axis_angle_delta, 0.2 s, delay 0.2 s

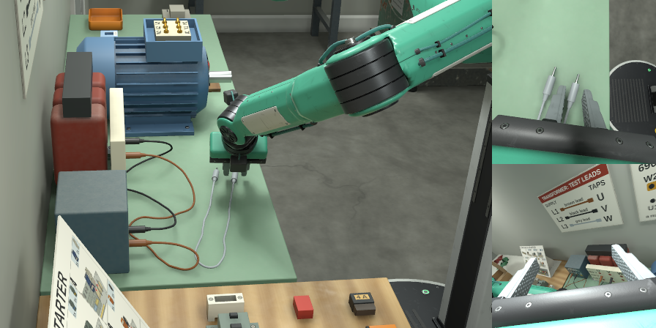R 506 -178 544, 83 51 -22, 44 -85 -31, 110. L 526 -4 30, -10 -55 -83, -99 17 0, 25. Camera 876 1427 871, -22 -84 -49, -97 22 5

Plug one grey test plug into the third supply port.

right position: 0.0 0.1 0.0; rotation: -0.54 -0.83 0.12 0.1
left position: 0.0 -0.1 -1.2; rotation: -0.01 0.03 1.00 0.5
